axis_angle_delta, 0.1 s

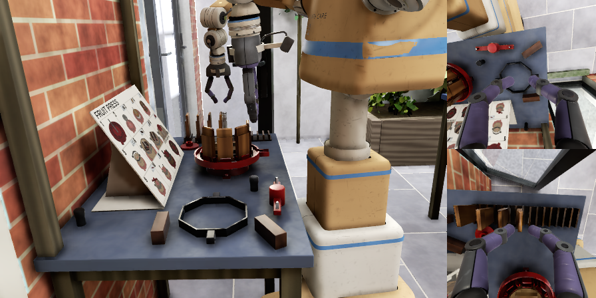R 324 -453 169, -3 -20 -98, -99 14 1, 20, tips 0 -19 146, 0 18 147. L 310 246 275, -9 -6 -99, 23 97 -8, 22, tips 0 19 146, 0 -19 146. Base. Camera 428 946 441, -7 -94 -32, -99 9 -5

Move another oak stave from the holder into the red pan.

right position: 0.1 -0.3 -1.3; rotation: -0.83 -0.49 -0.24 0.9; index: 0.0 0.0 0.0
left position: 0.0 0.0 0.0; rotation: -0.37 -0.90 -0.23 0.1; gripper: 2.2; index: 0.0 -0.1 0.0
base: 0.0 0.0 0.0
